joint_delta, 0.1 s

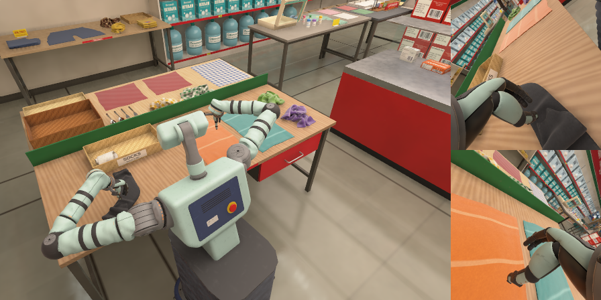R joints 115 103 -95 116 -141 94 -121, 535 -434 903, 0 0 -100, 70 -72 0, 59, tips 13 3 104, 18 75 106, 3 75 106. L joints 50 79 -26 127 110 -77 16, 462 214 814, -4 8 -100, -48 87 9, 19, tips 13 -24 104, 18 -55 106, 4 -55 105. Torso joints 111. Base. Camera -509 396 1814, 58 -50 -64, -65 -76 0

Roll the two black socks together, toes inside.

R500500500500500501500501t500500500i500500500m500500500 L403531577511507584421499t500500500i500499500m500500500 B500500500
